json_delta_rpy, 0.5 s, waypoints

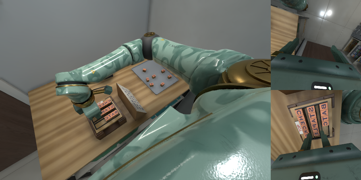R 375 -27 118, 0 0 -100, -100 5 0, 31. L 334 462 347, 0 0 -100, 0 100 0, 110. Base. Head -40 56. Camera 129 -45 559, 43 -36 -83, -65 -76 0

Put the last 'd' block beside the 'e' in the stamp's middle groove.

{"right": {"position": {"x": -10.3, "y": -177.8, "z": 20.0}, "rotation": {"roll": 0.3, "pitch": 0.4, "yaw": 26.8}}, "left": {"position": {"x": 0.0, "y": -0.5, "z": 0.1}}}
